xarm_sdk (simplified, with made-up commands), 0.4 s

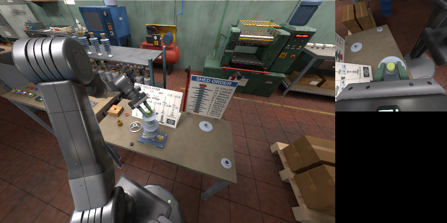R 183 -434 283, -71 7 -71, 10 100 0, 33. Base. Head -62 45. Camera -132 -74 763, 33 -63 -71, -89 -46 0
arm.set_servo_cartesian([183.2, -434.5, 282.9, -179.9, -45.1, 174.4])
arm.set_gripper_position(253)
base.move(0.0, 0.0, 0.0)
head.move(-62.4, 44.9)

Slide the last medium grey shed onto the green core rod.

arm.set_servo_cartesian([183.4, -434.9, 237.0, -179.8, -45.1, 174.4])
arm.set_gripper_position(211)
